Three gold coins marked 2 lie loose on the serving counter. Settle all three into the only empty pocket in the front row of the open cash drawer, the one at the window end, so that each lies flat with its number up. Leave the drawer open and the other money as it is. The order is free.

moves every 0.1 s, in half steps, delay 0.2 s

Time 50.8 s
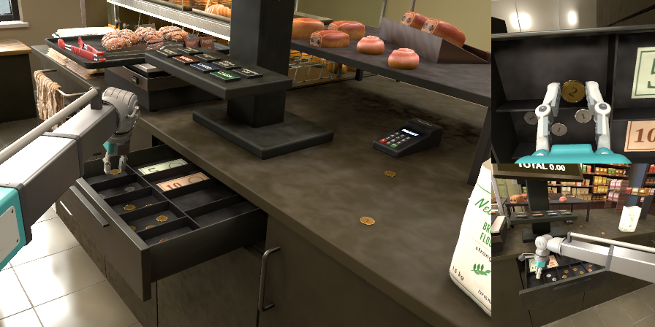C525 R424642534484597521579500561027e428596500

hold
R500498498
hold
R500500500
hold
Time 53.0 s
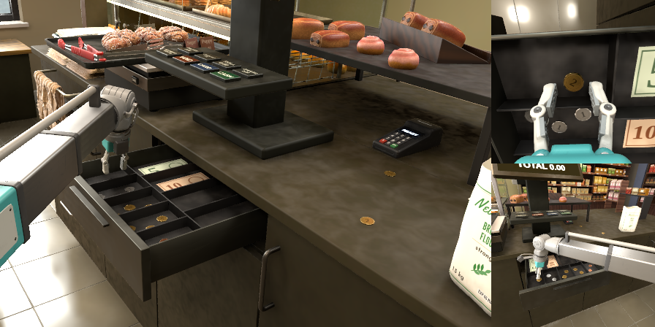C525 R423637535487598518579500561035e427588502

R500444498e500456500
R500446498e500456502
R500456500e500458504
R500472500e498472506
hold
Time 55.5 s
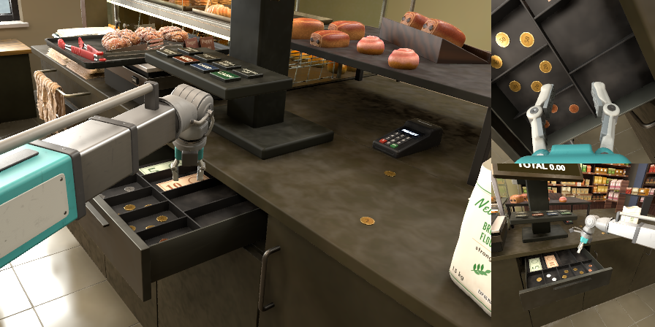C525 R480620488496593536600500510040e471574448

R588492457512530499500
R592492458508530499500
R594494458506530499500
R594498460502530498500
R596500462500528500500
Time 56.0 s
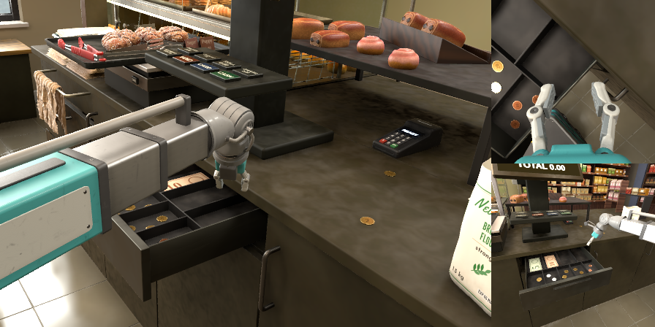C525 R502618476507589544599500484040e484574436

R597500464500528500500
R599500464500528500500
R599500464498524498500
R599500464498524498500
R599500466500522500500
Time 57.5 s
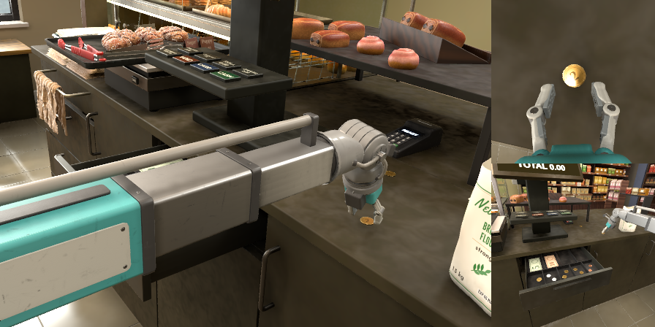C525 R565618453527589536580500440040e533574420

R498498500
hold
hold
R505506508496500504500
R511510515489502507500
R513512517485502511500
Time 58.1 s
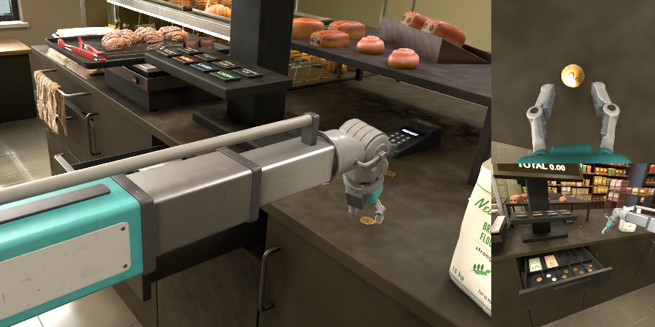C525 R565618453527590536580500440040e533574420

R509510513485500511500
R505508508489500507500
R502504504496500506485
R500502502
R502500502
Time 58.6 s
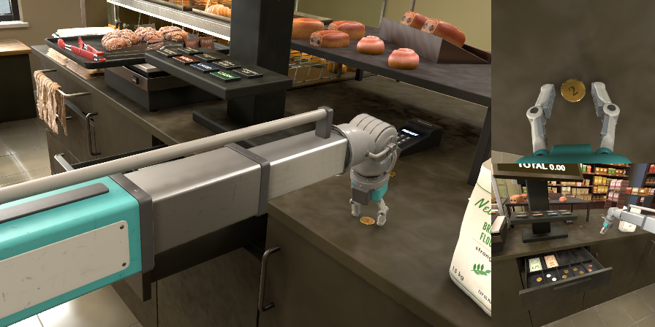C525 R568621457519595525579500439039e540574429

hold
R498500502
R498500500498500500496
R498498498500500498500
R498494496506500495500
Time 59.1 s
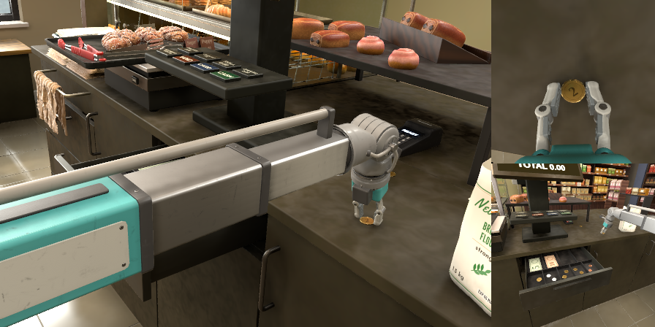C525 R568621457519595525579500439027e540574429

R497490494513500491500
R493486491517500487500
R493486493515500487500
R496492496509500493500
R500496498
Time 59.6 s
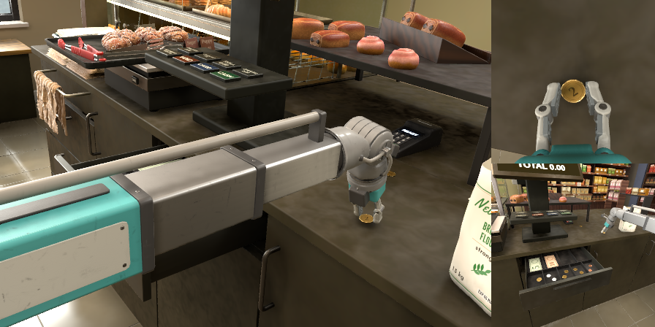C525 R567618455527590535580500439027e535574423

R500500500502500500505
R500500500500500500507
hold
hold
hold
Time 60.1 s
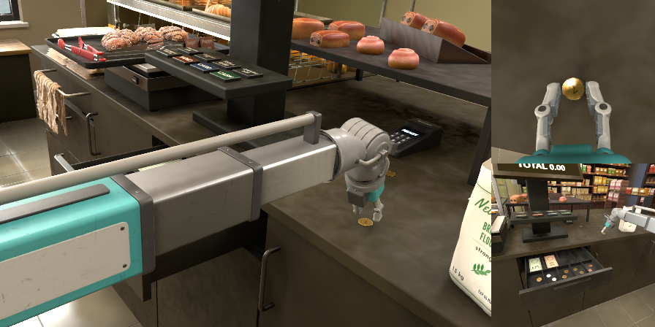C525 R567618455527589536580500439028e534574422

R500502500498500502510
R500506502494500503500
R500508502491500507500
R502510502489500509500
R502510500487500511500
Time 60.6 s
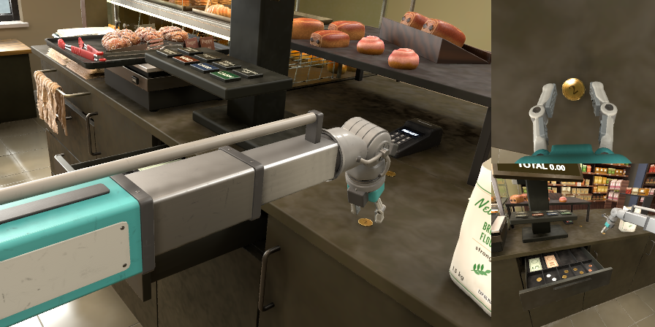C525 R567619455525591532580500439038e535574424

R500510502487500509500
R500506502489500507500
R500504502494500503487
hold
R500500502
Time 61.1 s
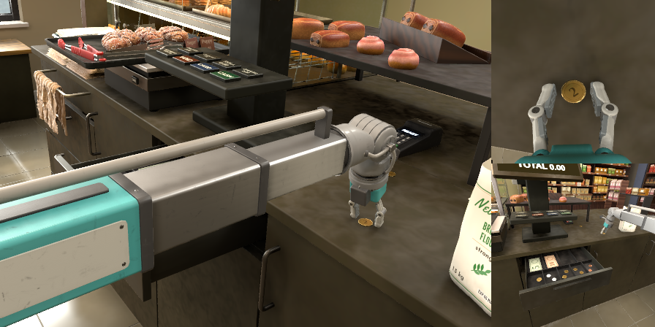C525 R567621456518596523579500439038e539574429

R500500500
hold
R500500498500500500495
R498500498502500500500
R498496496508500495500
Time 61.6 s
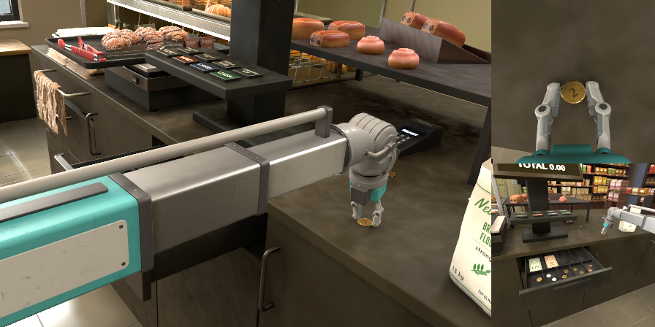C525 R567621456518596523579500439027e539574429

R497490494515500489500
R493486491517500487500
R493484491517500487500
R496490496511500491500
R500496498
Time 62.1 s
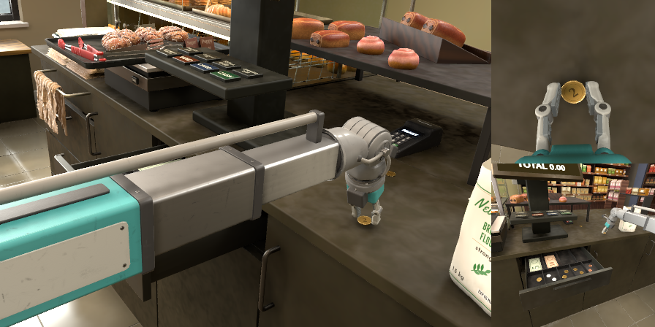C525 R566618454526590535580500439027e534574422

hold
hold
R482500504500498500500
R461500509500496500500
R439500515500494500500
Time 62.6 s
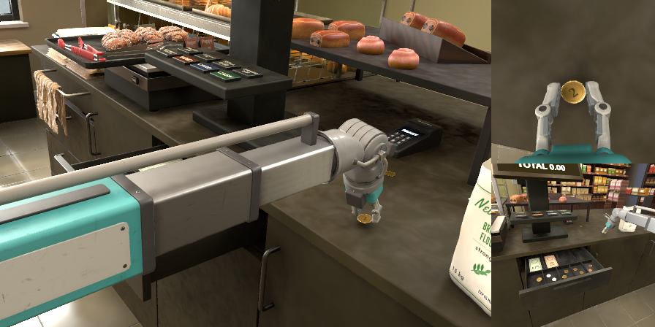C525 R564618454527589536580500440027e532574421

R424500520500490500500
R410500525500486500500
R401500530502484500500
R399500534502480500500
R399500536500478502500
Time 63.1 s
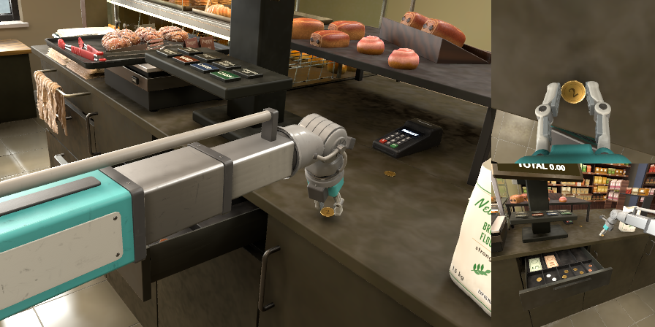C525 R542618460524589539586500448027e513574424

R400500538500476502500
R400498538500474500500
R402498540500472500500
R402500542500472502500
R404502542498470502500
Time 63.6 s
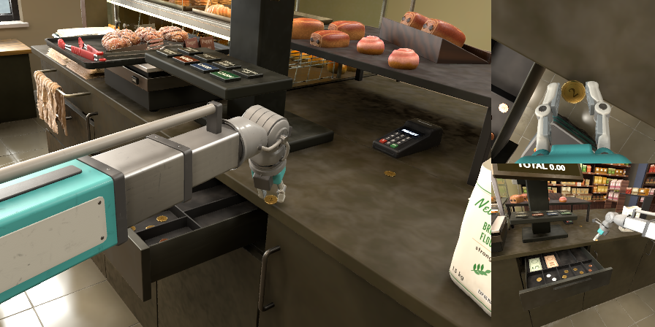C525 R515618471514589543595500470027e493574430

R404502542498470500500
R406504542496470502500
R408506544492470501500
R410506547490470501500
R410506547490470501500
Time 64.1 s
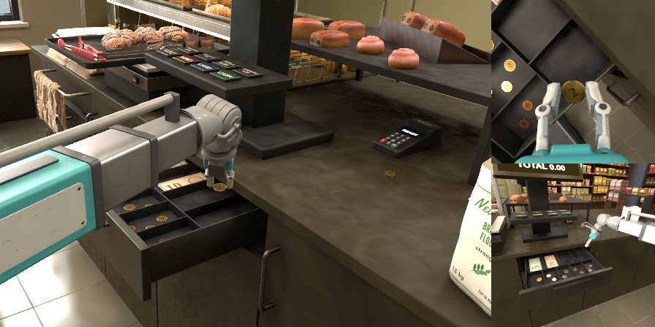C525 R488619483501591541600500498027e476574441

R410506547490470499500
R410506547490470499500
R410506549490472499500
R410504549492472499500
R409502551496472500500
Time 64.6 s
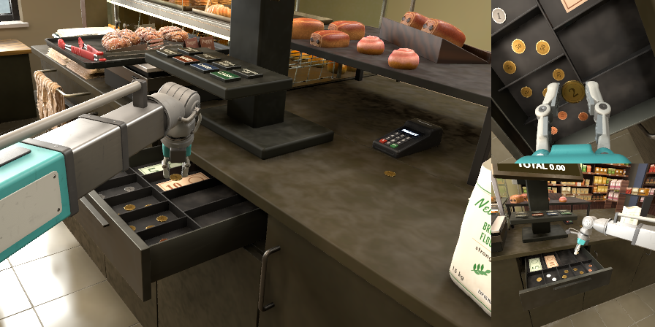C525 R463620496492595531597500525027e459574458

R407502550498474500500
R407500552498476500500
R409500553500476500500
R409498553500478500500
R411500553500482500500
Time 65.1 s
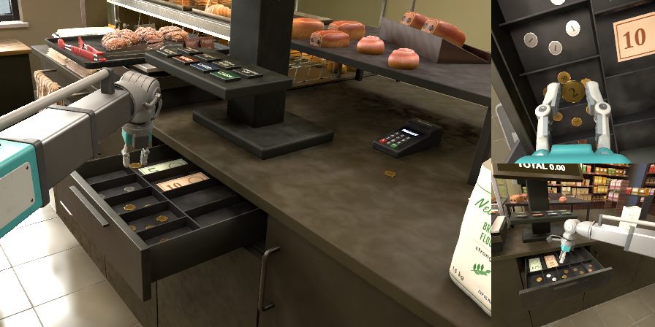C525 R438621511486596526587500549027e440574474

R420500549500486500500
R432500544500488502500
R445498536502492502500
R458498527502494500500
R472498518
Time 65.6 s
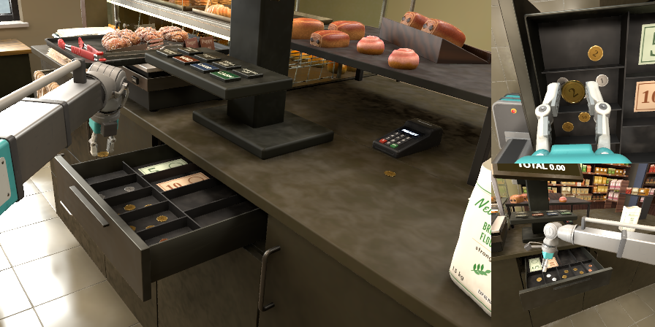C525 R417621523482596524580500560027e423574488

R483498513
hold
hold
hold
R500500500
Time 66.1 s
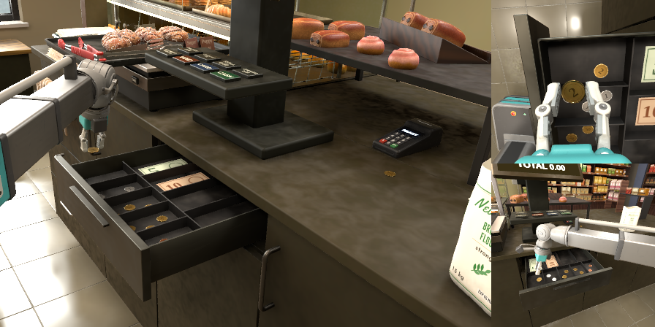C525 R413621526482596524579500561027e419574490

R500502500
R500508500e500510502
R500522500e500522500
R500538500e500536502
R500550500e500544504
R500558500e498544506
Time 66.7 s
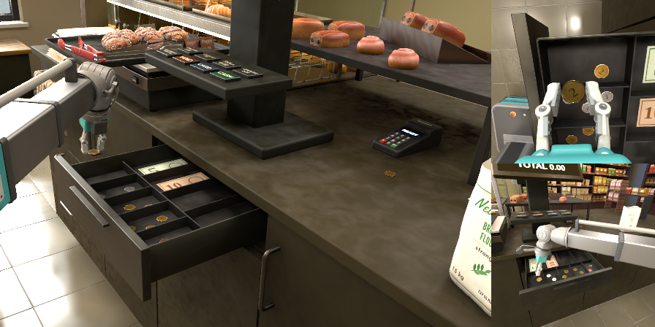C525 R413624526482596524579500561027e419579490

R500556500e500544504
R500556500e500544502
R500554500e500542502
R500554500e500544500
R500548500e502542500
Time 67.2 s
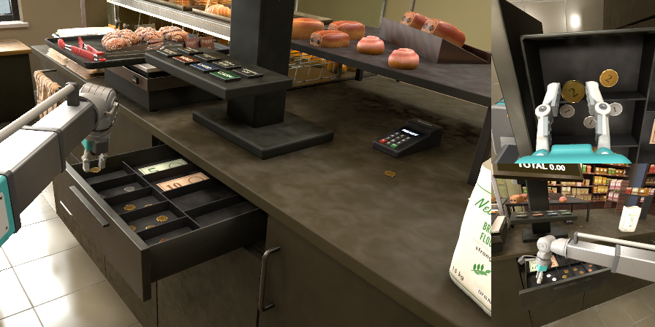C525 R413637526483596523579500561027e419592491

R500536500e504538496
R500518498e502520498
hold
hold
hold
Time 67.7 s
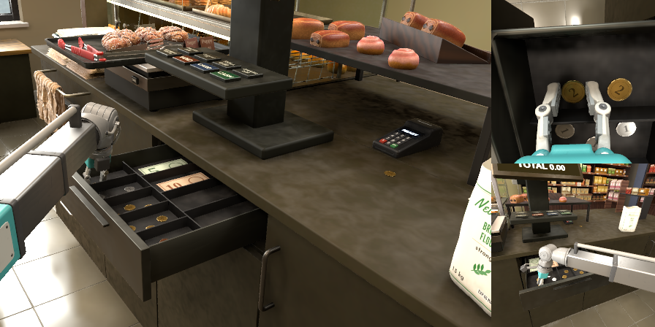C525 R413646526482595524580500561027e419599490

hold
R500502502494500498500
R500504502492500495500
R500504502494500496500
R500502498496500496510
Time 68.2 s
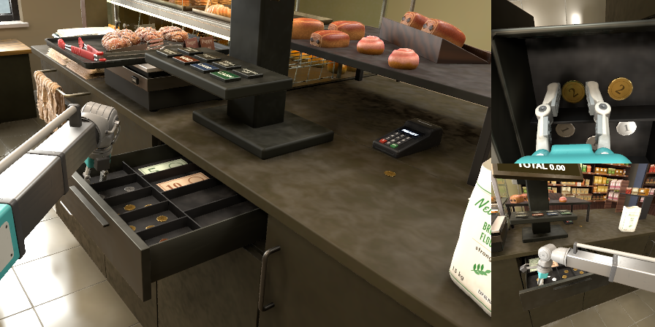C525 R413646527484596521579500561027e419599492

R500500500498500498508
hold
R500500500
hold
hold
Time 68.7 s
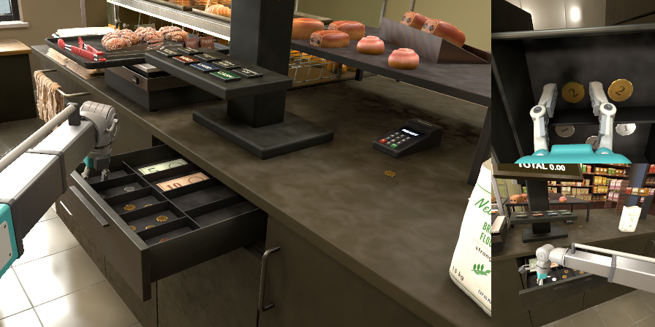C525 R413646526486597519579500561035e418599493

R500496500
R500484500e500486500
R500468500e500470500
R500454500e500460500
R500446500e502456498
R500444500e502456496
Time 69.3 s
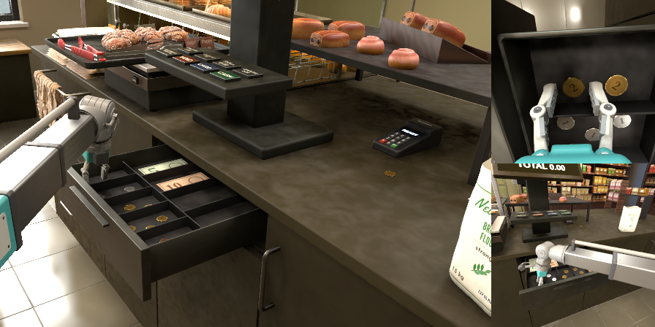C525 R413640527485597519579500561035e418593493

R500442500e502456498
R500444500e500456500
R500446498e500458500
R500446500e500456500
R500456500e498458504
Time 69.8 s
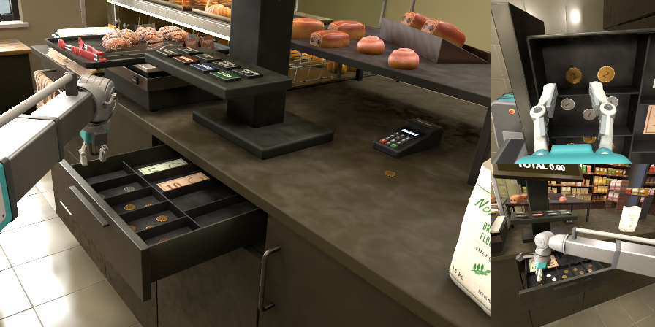C525 R413629527485597520579500561035e418583492

R500472500e498472504
hold
hold
hold
hold
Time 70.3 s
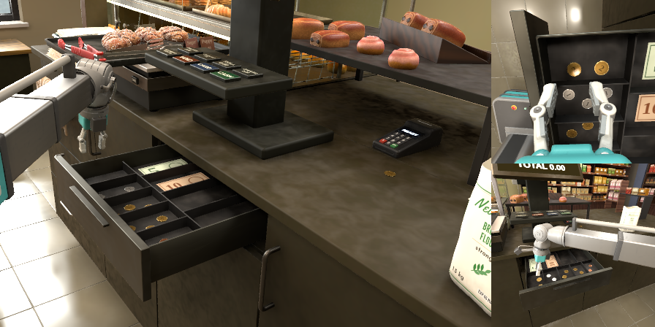C525 R413622527486597519579500561035e418574493

R513500487500500500505
R528500472500502500500
R546498456500506500500
R559500445500508500500
R571500438500512500500
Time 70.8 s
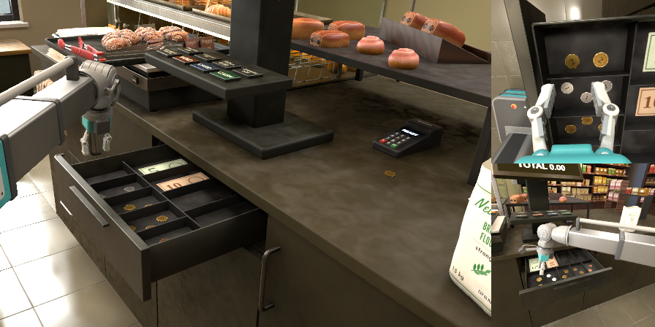C525 R419622521486597519581500559040e423574487

R582500435500514500500
R588500435500516500500
R591500439500518500500
R593498446502520500500
R593496448506522502500
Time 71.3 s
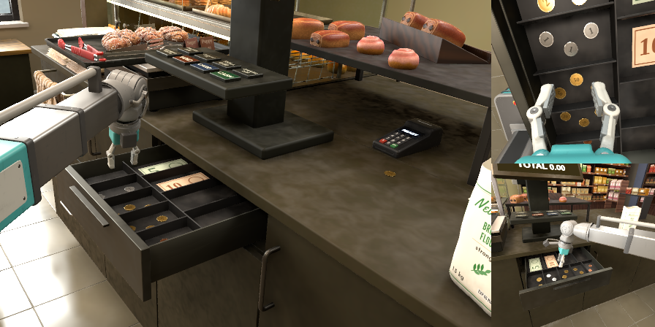C525 R441622503488597521588500547040e441574469

R595494450510522503500
R596492454512524503500
R598492462514524505500
R599492464514526503500
R601490468514526503500
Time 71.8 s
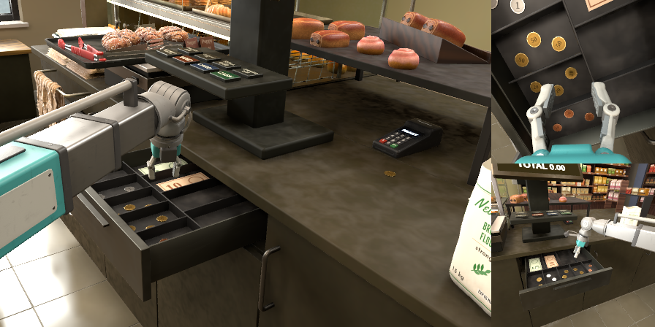C525 R467620490490594533596500527040e462574452

R603490472514526501500
R604492477512528501500
R606494481508528501500
R605496487504528498500
R607498493500528498500
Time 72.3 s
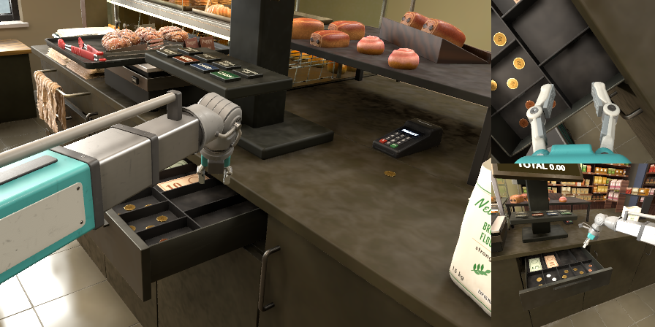C525 R493618483497590544600501504040e479574441

R606500499500528500500
R608500503500528500500
R608500507500528498500
R607500511498526498500
R605500517498526500500
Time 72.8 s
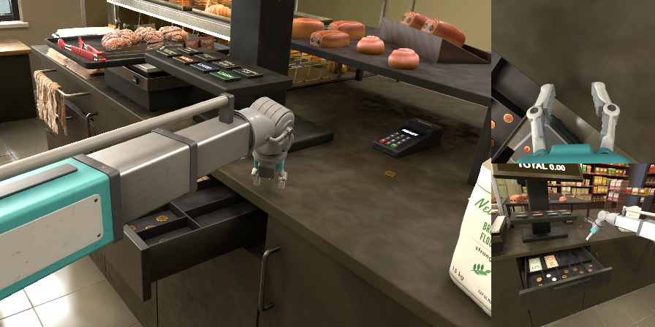C525 R526618482511589544597500475040e505574442

R604500523500526500500
R606498529500524500500
R604498533500522500500
R601500537500522498500
R599500540500520498500
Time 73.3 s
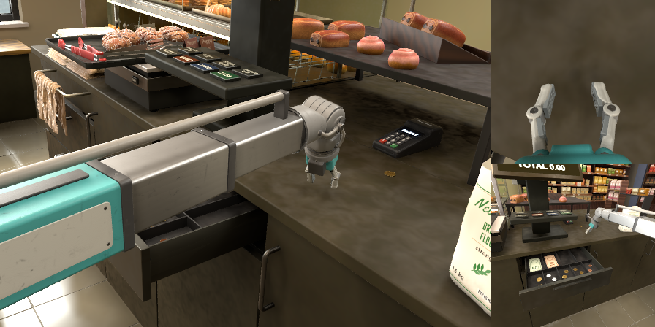C525 R555618489520589540589501454040e528574451

R596500548500518500500
R592498552500516500500
R582498549500512500500
R571498544500510498500
R555500539500508498500
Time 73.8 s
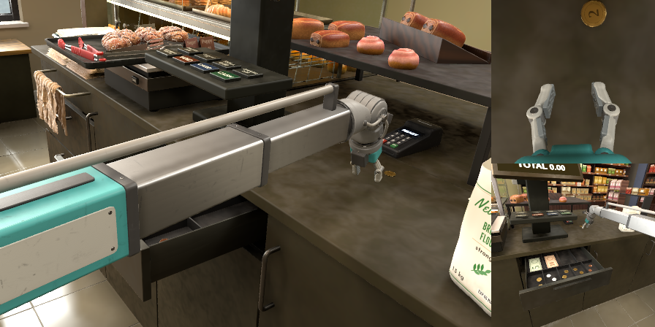C525 R579618501527589537580501441040e547574464

R540500531500504500500
R526500522500502500500
R515498513500502500500
R505498506
hold
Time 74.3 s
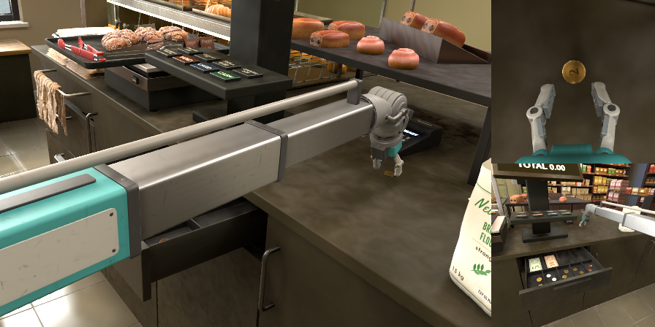C525 R591618510529589535577500436040e560574475

hold
R507504507494500505500
R513510515487500509500
R515514517485500511500
R511512513487500513500
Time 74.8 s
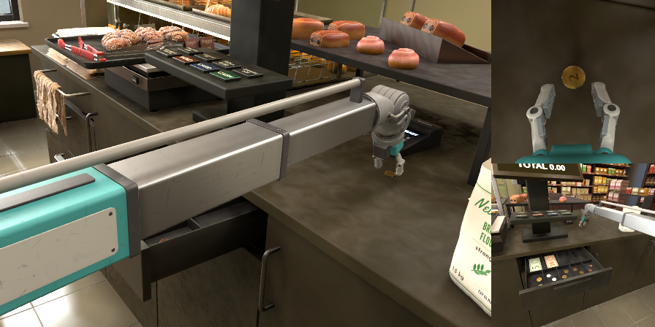C525 R593619511526592531577500436040e563574479

R507508509489500509500
R504504504494500505485
R500500502
R502498500
hold
